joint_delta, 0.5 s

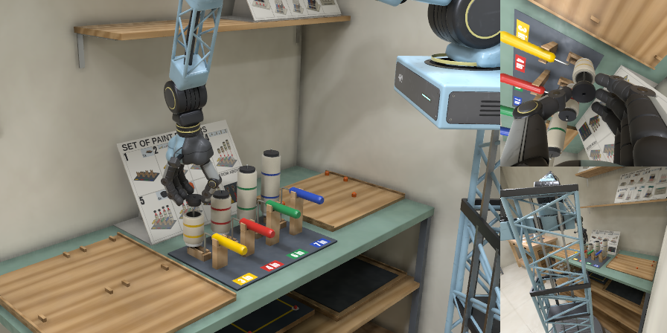R joints -8 66 -32 104 53 25 -35, 645 -226 177, -5 -15 -99, 93 -37 1, 41, tips 0 -33 176, 30 28 178, 0 31 178, -30 28 178. Torso joints 886. Base. Camera 507 1262 750, 0 -95 -32, -100 0 1

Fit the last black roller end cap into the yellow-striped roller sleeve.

R503504509498506488498485t500503499m500494499 B500500500
